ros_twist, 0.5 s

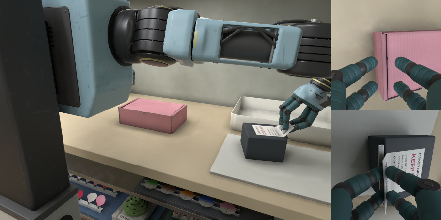R 399 -513 959, -13 45 -88, -24 85 47, 0, tips 19 -8 131, 19 7 132, -19 8 132, -19 -7 132. L 486 139 999, 11 -37 -92, -3 -93 37, 21, tips 19 19 131, 19 -19 131, -19 -19 131, -19 19 131. Base. Camera -339 -450 1223, 85 41 -33, 43 -90 1

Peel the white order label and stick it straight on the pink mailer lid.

right_twist: {linear: {x: -0.005, y: 0.014, z: 0.065}, angular: {x: 0.00, y: 0.00, z: 0.00}}
right_gripper: {position: 0.000}
right_thumb: {thumb_x: 0.000, thumb_y: 0.014, thumb_z: -0.009}
right_index: {index_x: 0.000, index_y: -0.032, index_z: -0.017}
right_middle: {middle_x: 0.000, middle_y: -0.035, middle_z: -0.017}
right_ring: {ring_x: 0.000, ring_y: 0.031, ring_z: -0.019}
left_twist: {linear: {x: 0.000, y: 0.000, z: 0.000}, angular: {x: 0.00, y: 0.00, z: 0.00}}
left_gripper: {position: 0.021}
left_thumb: {thumb_x: 0.000, thumb_y: 0.000, thumb_z: 0.000}
left_index: {index_x: 0.000, index_y: 0.000, index_z: 0.000}
left_middle: {middle_x: 0.000, middle_y: 0.000, middle_z: 0.000}
left_ring: {ring_x: 0.000, ring_y: 0.000, ring_z: 0.000}
cmd_vel: {linear: {x: 0.000, y: 0.000}, angular: {z: 0.000}}
